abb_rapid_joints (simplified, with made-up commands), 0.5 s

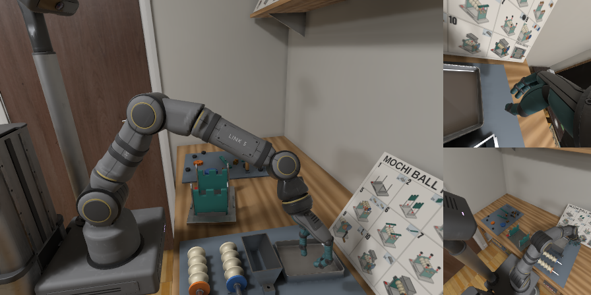R joints 2 28 -15 91 -23 41 53, 536 -176 942, -11 5 -99, 58 -81 -11, 21, tips 13 22 105, 20 56 106, 6 56 105. Torso joints 522. Base. Camera 300 -601 1391, 10 93 -37, 99 -13 -5
MoveAbsJ [2.3,28.2,-15.1,91.3,-22.7,41.2,53.2], v10, fine, tool0;
g_MoveTo 20.8;
Set_thumb [12.9,22.5,104.8];
Set_index [20.3,55.9,105.5];
Set_middle [5.7,55.8,105.0];
Set_torso [522.2];
Set_base [0.0,0.0,0.0];

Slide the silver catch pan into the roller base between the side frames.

MoveAbsJ [8.7,34.6,-4.9,78.0,-15.0,44.8,32.2], v150, fine, tool0;
g_MoveTo 20.6;
Set_thumb [12.9,21.8,104.5];
Set_index [21.1,56.7,105.3];
